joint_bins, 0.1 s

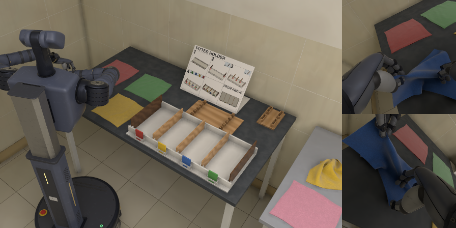R joints 71 -7 -102 90 -142 101 -60, 451 111 15, 2 -1 -100, 93 -36 2, 40, tips 15 19 124, 24 74 125, 7 75 125, -10 40 66, -21 39 59. L joints 66 57 -77 98 84 -45 17, 559 194 79, -14 -28 -95, -90 44 0, 0, tips 18 -44 122, 23 -59 125, 6 -56 124, -10 -43 56, -22 -42 51. Torso joints 680. Base. Camera -1064 -816 1336, 74 15 -66, 22 -97 2

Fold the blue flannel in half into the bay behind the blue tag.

127 128 127 127 127 127 128 109 128 128 128 128 128 128 128 128 128 128 128 128 128 128 128 128 128 128 128 128 128 128 0 128 128 128 128 128 128 128 128 128 128 128 128 128 128 128 128 128 128 128
